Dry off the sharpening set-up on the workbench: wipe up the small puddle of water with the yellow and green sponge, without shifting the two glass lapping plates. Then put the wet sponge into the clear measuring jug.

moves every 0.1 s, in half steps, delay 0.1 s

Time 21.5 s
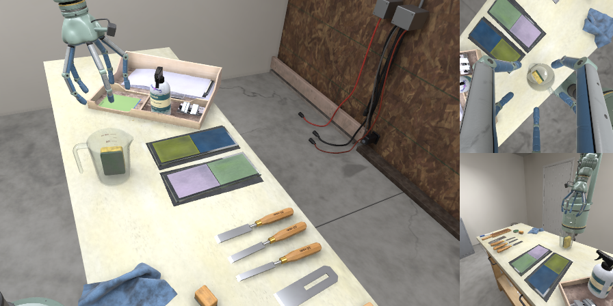C540 R425622447519598493405517472110t500439692i558481692m536549691r464549692l442481692e380514423

done
